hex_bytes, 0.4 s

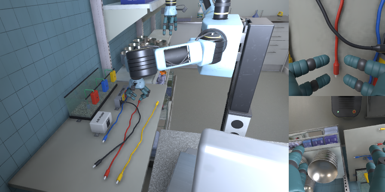R 142 220 1109, 0 100 0, -36 0 -93, 112, tips 19 -66 131, 19 66 131, -19 66 131, -19 -66 131. L -60 526 843, 0 100 -3, -98 0 20, 20, tips 19 18 109, 19 -19 109, -19 -18 109, -19 18 109. Base. Camera 1465, -2 51 86, 100 5 0

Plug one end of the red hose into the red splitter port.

8008008008008008000008008008008008008008008008008008008007FB7FC806803807816D14800800800800800800800800800800800800800800800
